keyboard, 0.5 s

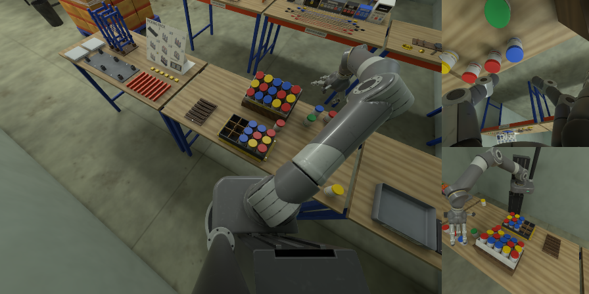R 660 660 680, 29 94 16, -40 -4 92, 62, tips 0 -43 176, 30 125 157, 0 42 178, -30 125 157. Base. Camera 858, 0 89 45, 100 0 0

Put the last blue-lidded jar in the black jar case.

> d13 f74 w4
